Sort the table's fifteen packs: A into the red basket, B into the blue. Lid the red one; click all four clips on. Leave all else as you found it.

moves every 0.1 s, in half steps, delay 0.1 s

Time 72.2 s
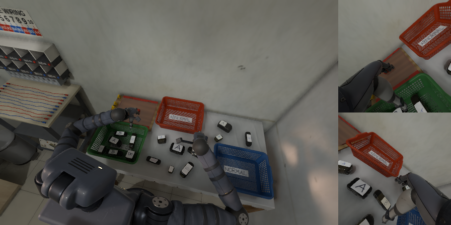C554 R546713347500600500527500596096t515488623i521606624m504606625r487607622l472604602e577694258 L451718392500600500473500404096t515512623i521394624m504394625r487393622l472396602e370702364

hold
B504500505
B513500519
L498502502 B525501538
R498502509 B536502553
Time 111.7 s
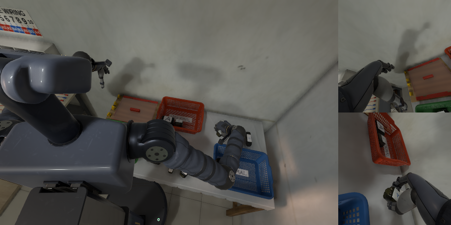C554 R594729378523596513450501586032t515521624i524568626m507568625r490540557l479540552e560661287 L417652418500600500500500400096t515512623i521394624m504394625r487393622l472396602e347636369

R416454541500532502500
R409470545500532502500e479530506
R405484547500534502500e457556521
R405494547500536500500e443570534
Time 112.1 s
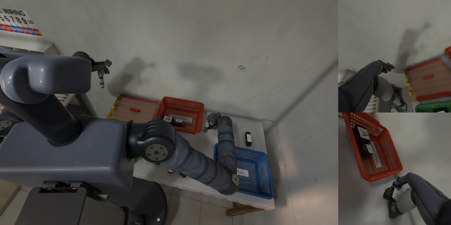C554 R577718386525596507470501595032t515521624i524568626m507568625r490542556l478541551e560660284 L417652418500600500501500400096t515512623i521394624m504394625r487393622l472396602e347636369

R407504547500536500500e431574544
R409514547500536500500
R413530546500534500500
R420546540500530498500
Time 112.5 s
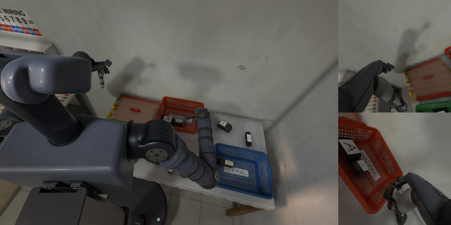C554 R557719396526597500496501600032t515521624i524568626m507568625r490542556l478541551e545676293 L417652418500600500500500400096t515512623i521394624m504394625r487393622l472396602e347636369

R435564531500528498500
R452576524502524500500
R472580514502518500500
R489574504500510500500
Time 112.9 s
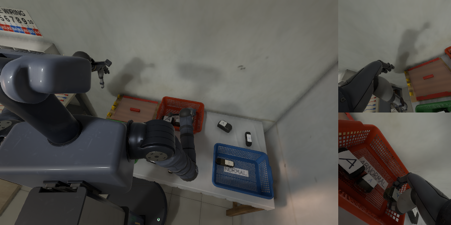C554 R543732403525597495517501598032t515521624i524568626m507568625r490542556l478541551e527686302 L417652418500600500500500400096t515512623i521394624m504394625r487393622l472396602e347636369

R498564500
R500552500
R500538498t503518496m499492497r499501500
R500526498
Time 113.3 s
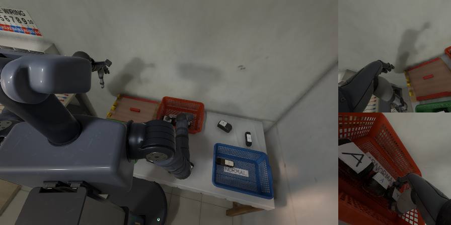C554 R541746404525597493522501598032t515521624i524568626m507568625r490542556l478541551e522688304 L417652418500600500500500400096t515512623i521394624m504394625r487393622l472396602e347636369

hold
hold
R502500500
hold
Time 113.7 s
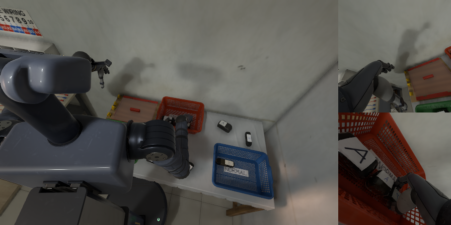C554 R541749404525597494522501598032t516521625i524568626m506568625r490543556l478541551e521688304 L417652418500600500500500400096t515512623i521394624m504394625r487393622l472396602e347636369

Rt501514497i499492498m500494498
R500500500t500505499i500497499m500498499
Rt500499500i500501500m500501500
Rt500498500i500502500m500502500
